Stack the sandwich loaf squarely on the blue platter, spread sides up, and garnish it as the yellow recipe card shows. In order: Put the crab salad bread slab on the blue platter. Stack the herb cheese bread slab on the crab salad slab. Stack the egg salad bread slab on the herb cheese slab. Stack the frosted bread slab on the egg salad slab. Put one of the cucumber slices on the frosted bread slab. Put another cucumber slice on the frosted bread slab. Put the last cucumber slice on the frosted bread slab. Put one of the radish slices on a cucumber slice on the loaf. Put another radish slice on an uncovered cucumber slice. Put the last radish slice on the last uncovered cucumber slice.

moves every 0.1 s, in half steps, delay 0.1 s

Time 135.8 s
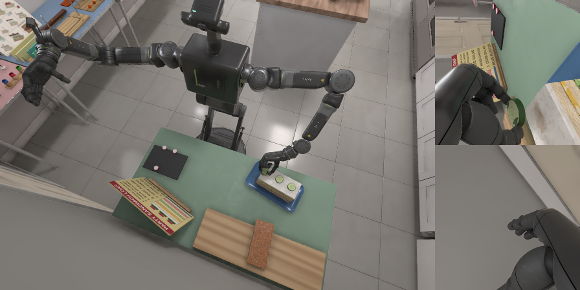C566 R361631358567518428427495431096t515488623i521606624m504606625r487607622l472604602e357687457 L560755328472570435592500460020t515478624i515428625m507457572r491460564l479460558e624672400

L522528491
L504522496500498500500
L499512499
hold
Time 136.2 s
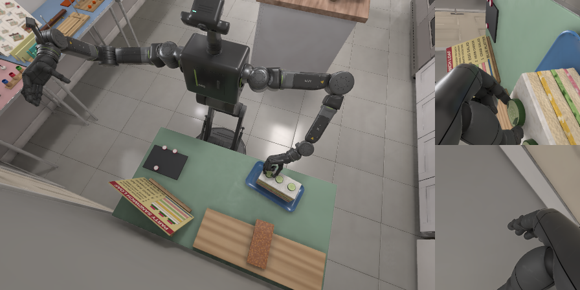C566 R361631358567518428427495431096t515488623i521606624m504606625r487607622l472604602e357687457 L563759327473571434593500463020t515478624i515428625m507457572r491460564l479460558e624673399

hold
hold
hold
L497500500
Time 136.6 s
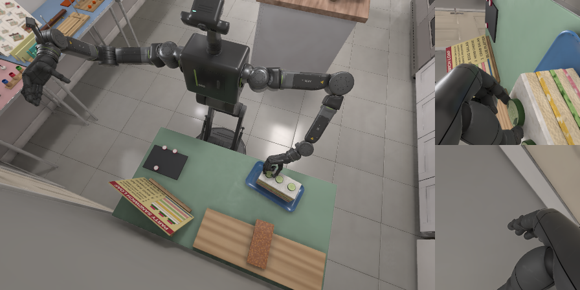C566 R361631358567518428427495431096t515488623i521606624m504606625r487607622l472604602e357687457 L563759327473571434593500463020t515478624i515428625m507457572r491460564l479460558e624673399

L496502498
hold
hold
hold
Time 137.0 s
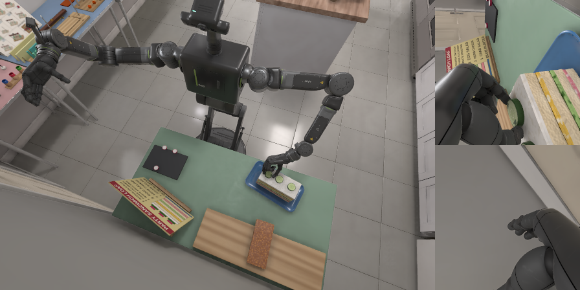C566 R361631358567518428427495431096t515488623i521606624m504606625r487607622l472604602e357687457 L562760327473571434593500462020t515478624i515428625m507457572r491460564l479460558e624674398

Lt500499500i500501500
L499498499t500502500i500499500m500500501r500500501l500500501
Lt500505500i500496500m500500502r500500502
Lt500505500i500495500l500500502
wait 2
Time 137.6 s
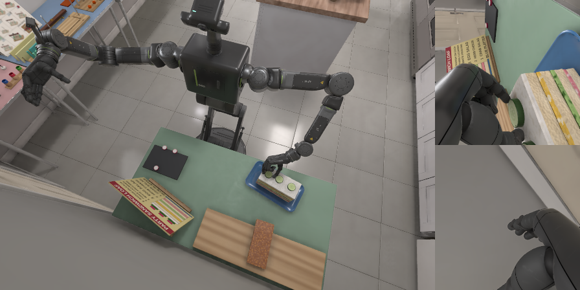C566 R361631358567518428427495431096t515488623i521606624m504606625r487607622l472604602e357687457 L562760327473571434593500462027t515482624i515424625m507457574r491460566l479461559e624674398

hold
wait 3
L493482501500502500500t500498500i500501500
L481464506500504500500t501492499i501506499r500500499l500500499
L455456516500510500500t500497500i500502500r499500500l500501500
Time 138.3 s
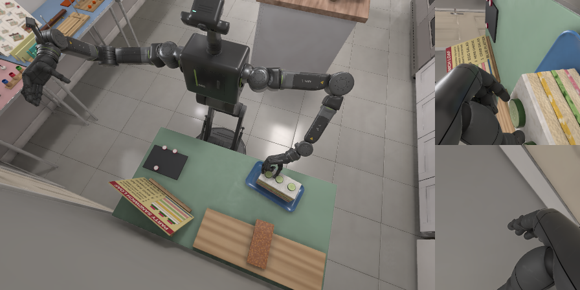C566 R361631358567518428427495431096t515488623i521606624m504606625r487607622l472604602e357687457 L560756327472571435592500461025t515481624i515425625m507457574r491460566l479460560e624672400

L429454523500516500500t500496500i500504500
L412462528500520500500t501490499i501510499m500500498r500500498l500500498
L402472532500522500500t500502500i500500501m500500501r500500501l501500500e494508470
L399484532500522500500i500497500r500500501e492524459
